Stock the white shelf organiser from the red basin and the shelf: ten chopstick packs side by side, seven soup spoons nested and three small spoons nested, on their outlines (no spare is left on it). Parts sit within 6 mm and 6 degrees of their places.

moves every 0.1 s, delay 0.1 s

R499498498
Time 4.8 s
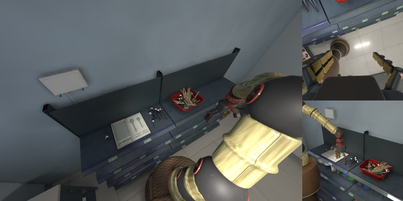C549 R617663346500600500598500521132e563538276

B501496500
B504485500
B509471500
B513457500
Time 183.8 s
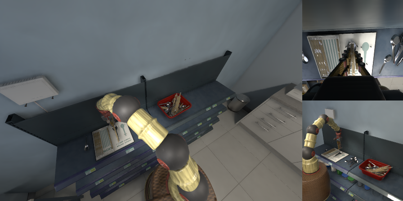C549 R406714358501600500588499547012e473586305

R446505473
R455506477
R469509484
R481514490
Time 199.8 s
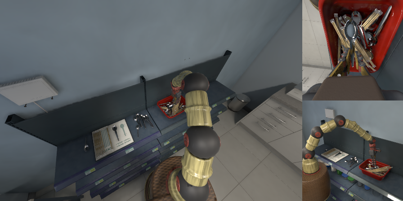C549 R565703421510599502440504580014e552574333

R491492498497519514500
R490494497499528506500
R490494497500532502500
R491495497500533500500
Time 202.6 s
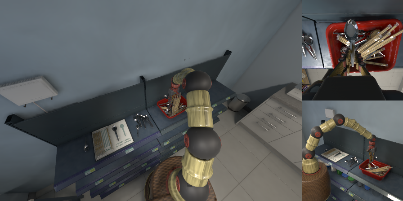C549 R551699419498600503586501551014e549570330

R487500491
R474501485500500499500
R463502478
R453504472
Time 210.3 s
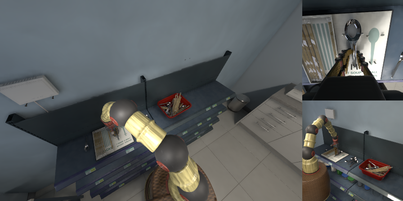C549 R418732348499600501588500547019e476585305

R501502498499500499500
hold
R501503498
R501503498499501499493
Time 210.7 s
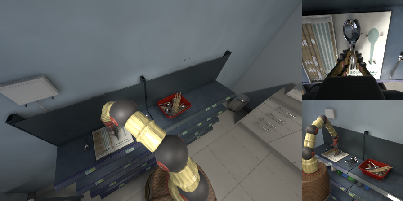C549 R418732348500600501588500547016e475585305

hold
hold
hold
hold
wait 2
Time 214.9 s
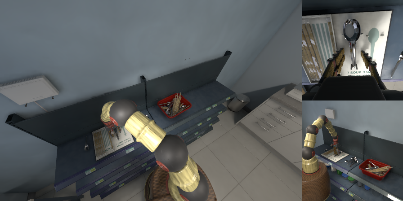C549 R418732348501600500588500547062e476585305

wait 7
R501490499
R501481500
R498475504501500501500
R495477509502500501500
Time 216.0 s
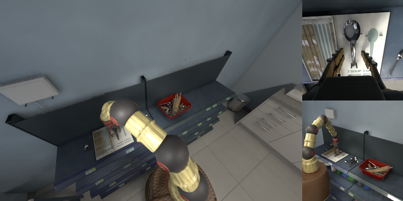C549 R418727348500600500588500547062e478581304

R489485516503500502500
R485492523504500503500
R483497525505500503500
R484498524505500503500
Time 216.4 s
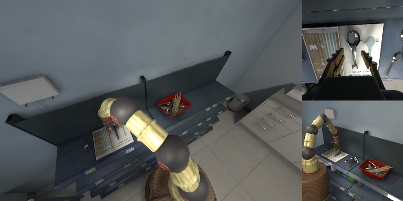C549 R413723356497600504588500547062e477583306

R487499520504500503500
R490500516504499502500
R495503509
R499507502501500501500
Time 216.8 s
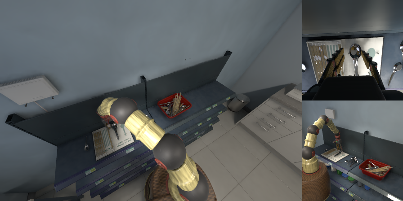C549 R407723364494599510588500548062e475587307

R501505500
hold
hold
hold
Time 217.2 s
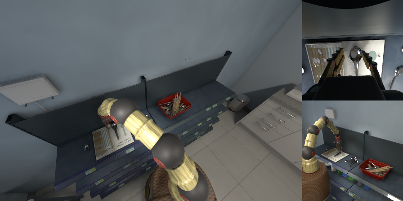C549 R407725364494599510588501547062e475588308

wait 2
R501499499
R501501499
R501502499
R501502499
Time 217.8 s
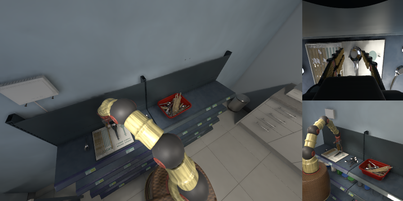C549 R406726364494599510588501547062e474588308

R501502499
R502503498
R502503498
R501502499
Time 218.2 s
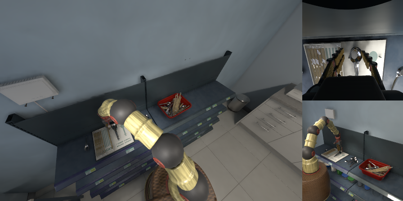C549 R407728364494599510588501547062e474590308

R501501500
hold
hold
hold
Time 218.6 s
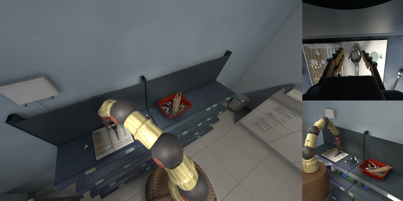C549 R406729364494599510588501547062e474590309

hold
R501490498
R502484497500500500464
R506481493499500499500
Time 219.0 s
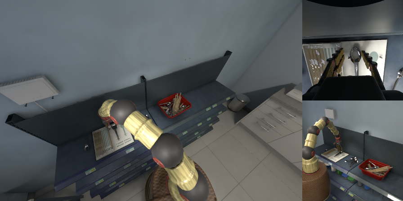C549 R407727364494599510588501547062e475588308

R512486487498500498500
R515491481496500498500
R518496476495500497500
R520498475495500497500
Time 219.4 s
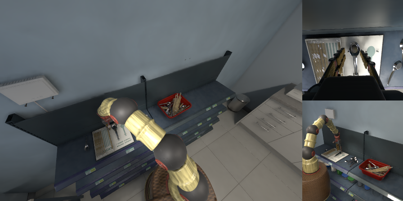C549 R411723358496600506588501547046e477583305

R519499476495500497500
R514502482496500498500
R509505489
R504503495499500499500
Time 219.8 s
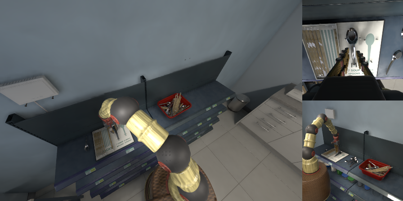C549 R417724350499600501588500547026e478581304

hold
R501498500
hold
R502498499
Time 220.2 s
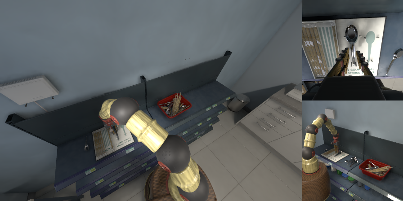C549 R418725350500600500588500547026e478581304

hold
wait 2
R501500499502499501503
R501502498503498502503
R502507498503498502503
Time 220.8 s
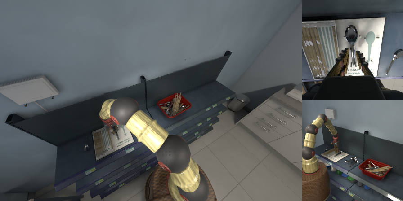C549 R418726350499600502587500549026e478581303

R502511499
R502512499
R500509500
R501504499
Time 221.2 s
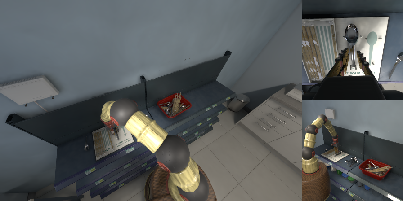C549 R418731350498600503587500549029e477584304

hold
hold
R502497499500500500480
hold
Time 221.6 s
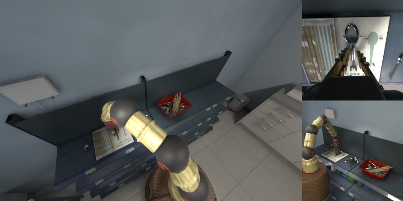C549 R418731350498600503587500549026e477584304

hold
hold
R501499499
hold
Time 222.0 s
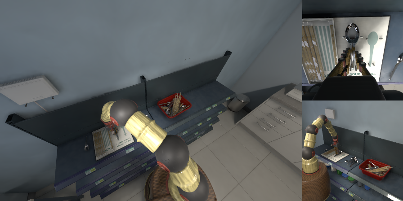C549 R418731350498600503587500549015e477584304

hold
hold
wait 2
R503498497
R504498494
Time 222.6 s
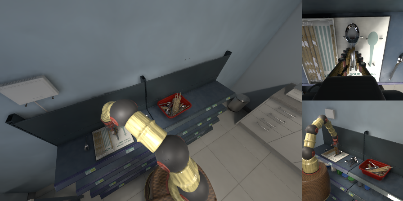C549 R418731349498600503587500549015e477584304

R505498492
R505499492500500500510
R504499495
hold
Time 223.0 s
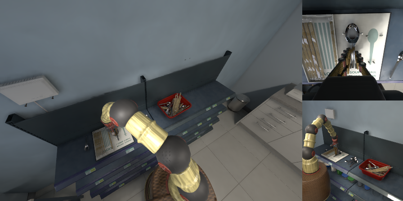C549 R419731347498600504587500549016e477583303

hold
hold
hold
hold
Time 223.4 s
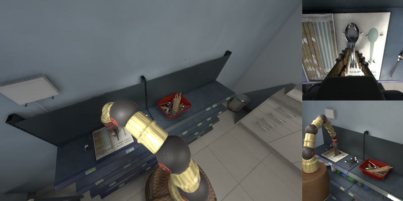C549 R419731347498600504587500549025e477583303

hold
hold
hold
R501499499500500500520
R501498499
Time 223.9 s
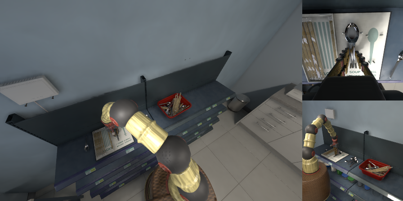C549 R419731347498600503587500549025e477583303

hold
hold
hold
hold
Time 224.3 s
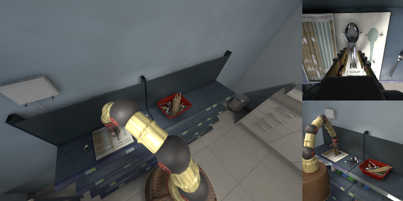C549 R419731347498600503587500549045e477583303

hold
hold
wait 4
R501488499
R503477500500500500540
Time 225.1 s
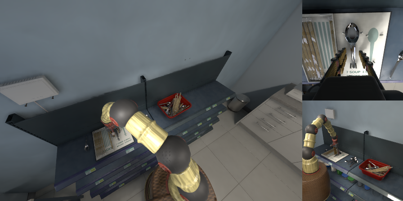C549 R419730347499600503587500549045e478582303

R508466503500500500540
R518464506500501500540
R532469515500502500540
R548479522499503500540
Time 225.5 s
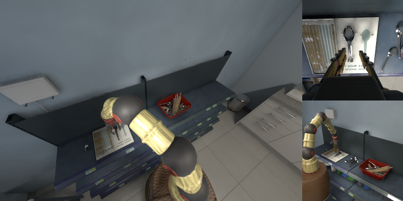C549 R426717351498600504588500548053e486572302

R558487527499503500540
R561488530500504499540
R562489529500504499540
R561489528500504499500
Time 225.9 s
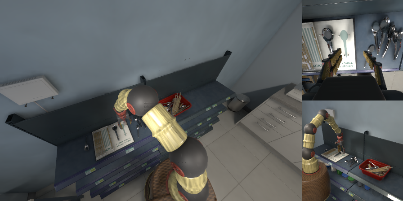C549 R450712362498600503590501544088e499566306

R562489528500503499500
R561488529500503499500
R562489529500504499500
R562489530500504499500
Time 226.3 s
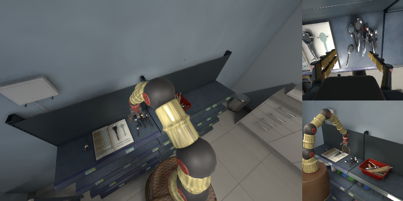C549 R475708375498600502592501539110e512562310

R562489529500504499500
R562488529500504498500
R562488529500504498500
R562489529500503499500
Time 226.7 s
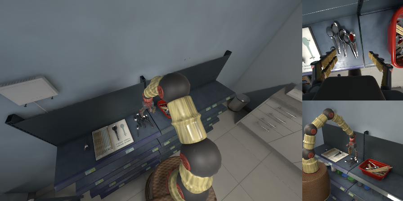C549 R500704387499600501594501534110e525561315

R562490530500503499500
R562491530500504499500
R562494530
R563497529500503499500
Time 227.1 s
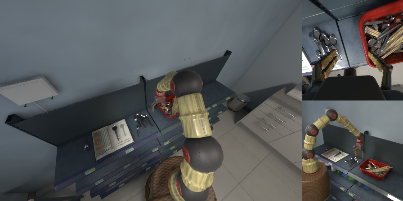C549 R525701400498600501595501530110e536563320

R563499530500503499500
R563499530501503499500
R562500530501502498500
R562500529500502498500
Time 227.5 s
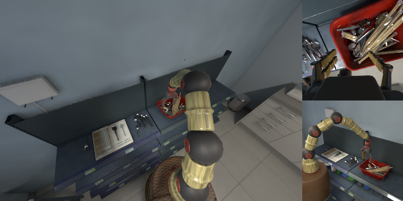C549 R550701412499600500597501526110e548568327

R562500529500503499500
R561501529501503499500
R560500529501503499500
R558500528
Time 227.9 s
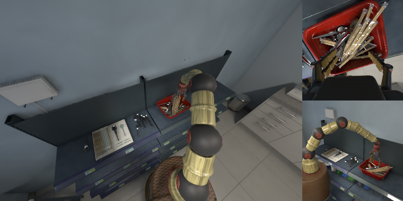C549 R575702425499600500598501522110e560578335

R552500525500502499500
R543500520
R530499514501502499500
R519498509
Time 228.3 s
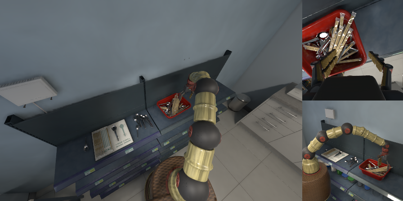C549 R594703433498600499598502520110e569588341

R508497503
R502498500
hold
hold
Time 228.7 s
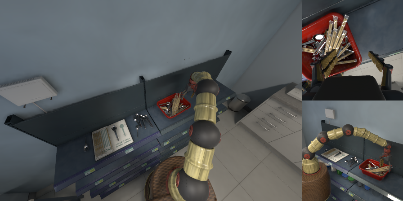C549 R597702435499600500598501519110e571589342

hold
hold
R498498498
R497498498
hold
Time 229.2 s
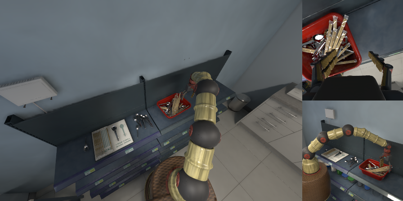C549 R596703435499600500598501519110e571589342

hold
hold
R492498491499506499460
R483498482498512499460
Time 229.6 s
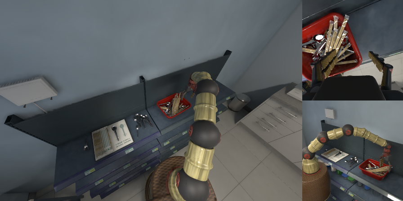C549 R596703435499600500598501518110e570589341

R471498471497520500460
R463499463496526500500
R459500458494530500460
R458500458494531500460
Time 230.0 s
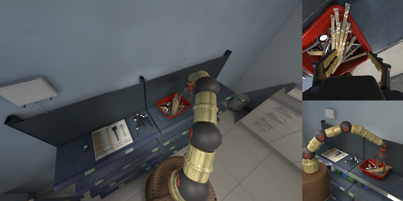C549 R584703423500600496599500487098e563579336

R460501459494531500460
R463502462494529500460
R472507471495521500460
R482511481497513501460
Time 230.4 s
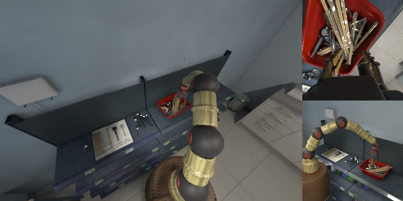C549 R568704407497599489584496447062e557572331

R491514489498506501463
R496514493
R498509496
hold
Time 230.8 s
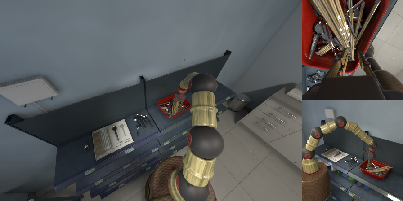C549 R565711403496599487580495440026e557574332

R499498498
hold
hold
hold
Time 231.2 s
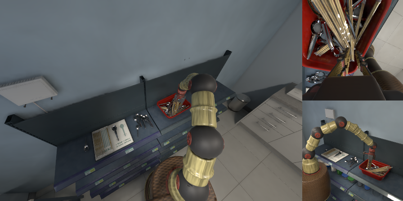C549 R565711403495599487580496440021e557574332

R500506499501501502500
R501514498501501503500
R501519496
R500517497
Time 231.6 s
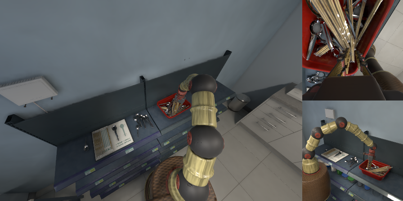C549 R565715403493599487580498440021e558577334

R498513497
R498509497
R498504497
hold
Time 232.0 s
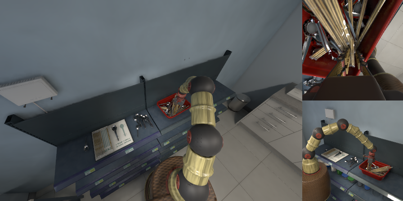C549 R565721402493599487580498440021e558580335

R500499498500500501500
R500499498500500501480
hold
hold
